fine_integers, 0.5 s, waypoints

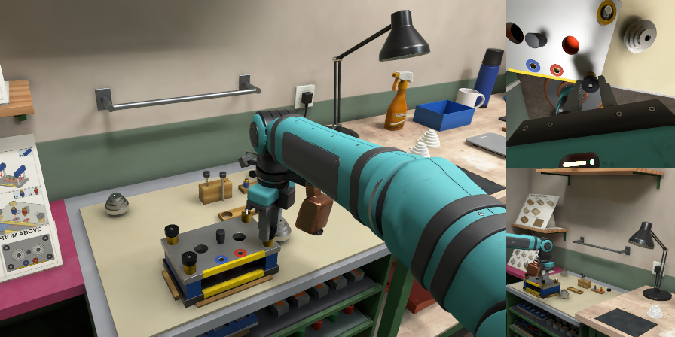R 392 -207 118, 0 0 -100, 8 -100 0, 29. Camera 8 333 601, 56 -69 -45, -77 -64 4
39198,-20685,11781,-31367,-1195,10,2873

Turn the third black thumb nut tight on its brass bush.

39218,-20653,11746,-31105,4292,41,3973
